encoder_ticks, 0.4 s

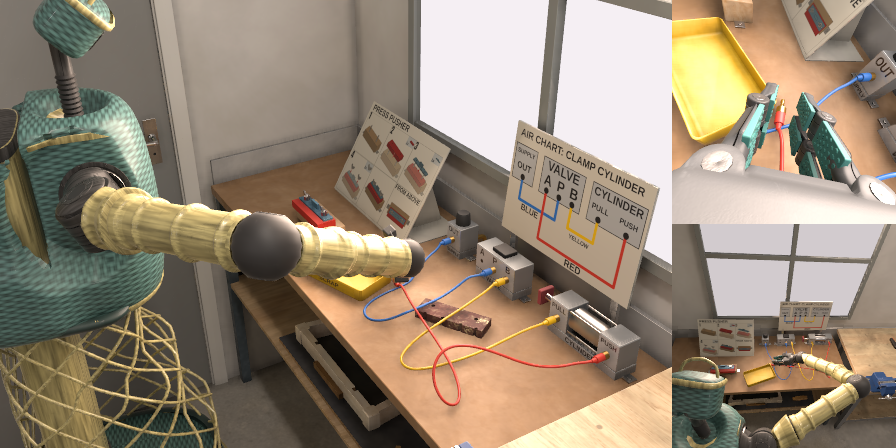R joints 115 56 40 106 -12 -29 89, 733 -208 85, 18 80 -58, 97 -22 0, 25. Torso joints 629. Camera 212 -1718 1109, 21 84 -49, 96 -27 -5
3358,2690,2503,3259,1912,1714,3056,25,629

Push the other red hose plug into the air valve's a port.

3305,2673,2528,3227,1929,1708,3017,25,629
